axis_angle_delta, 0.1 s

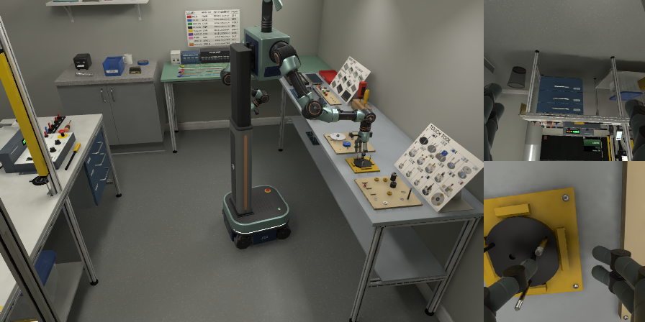R 465 -501 906, 1 -2 -100, 26 97 -1, 58, tips 0 -38 145, 12 38 147, -12 37 146. L -29 300 847, -76 10 -65, -14 -99 0, 126, tips 0 75 145, 12 -74 147, -12 -74 147. Base. Camera -720 -1947 1964, 25 80 -54, 95 -30 -1

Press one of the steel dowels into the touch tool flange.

right position: -0.2 0.0 -1.2; rotation: 0.97 0.21 -0.08 1.0; gripper: 6.1; thumb: 0.0 -0.2 0.1; index: 0.0 0.0 0.0; middle: 0.0 0.0 0.0
left position: 0.1 -0.1 0.1; rotation: 0.77 0.63 0.07 0.1
base: 0.0 0.0 0.0
